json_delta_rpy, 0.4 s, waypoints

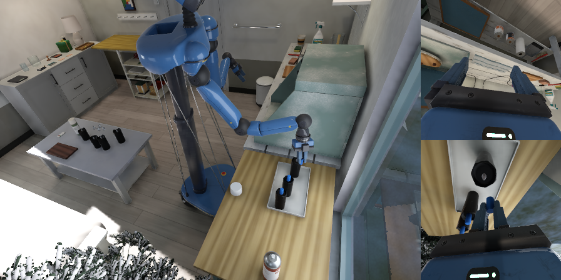R 595 -399 1041, 5 -25 -97, 98 17 0, 17. L 288 541 1050, 57 0 -82, 0 100 0, 94. Base. Camera 318 -1286 1993, -16 73 -66, 99 11 -12

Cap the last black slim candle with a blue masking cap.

{"right": {"position": {"x": -11.4, "y": 40.3, "z": 15.9}, "rotation": {"roll": 0.0, "pitch": 0.5, "yaw": 10.8}, "grip": 0.10}, "left": {"position": {"x": -0.1, "y": 0.1, "z": 0.0}, "rotation": {"roll": 0.1, "pitch": 0.6, "yaw": 0.1}}, "base": {"forward": -0.5, "left": 0.2, "turn_left": 0.0}}
